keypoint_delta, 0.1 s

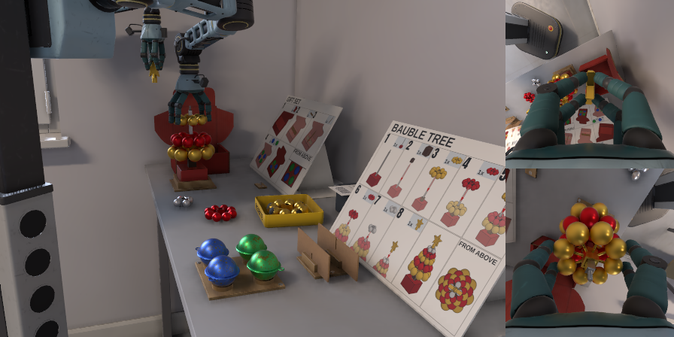R -193 191 1367, 0 100 0, -75 -1 -66, 96, tips 19 -56 132, 19 57 132, -19 57 132, -19 -57 132. L -333 38 1522, 0 100 -1, 13 1 99, 5, tips 19 12 130, 19 -9 130, -19 -11 130, -19 10 130. Base. Camera 1168, 0 25 97, 100 0 0

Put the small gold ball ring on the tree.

R500525500490499491512500510t500513502i500479502m500476502r500520502 L500500500499500495501500505t500476487i500538470m500540468r500461469 B500500500
